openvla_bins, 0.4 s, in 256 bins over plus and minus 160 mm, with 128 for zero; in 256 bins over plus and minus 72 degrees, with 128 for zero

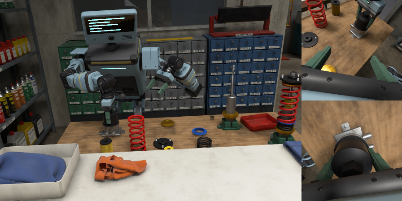R -218 96 1400, 5 93 37, -7 37 -93, 75. L 19 -59 1466, -60 78 -18, -59 -28 76, 97. Base. Camera 683, -5 -93 -37

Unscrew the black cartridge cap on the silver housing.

128 127 128 124 46 95 152 128 128 128 128 128 128 225 128 128 128
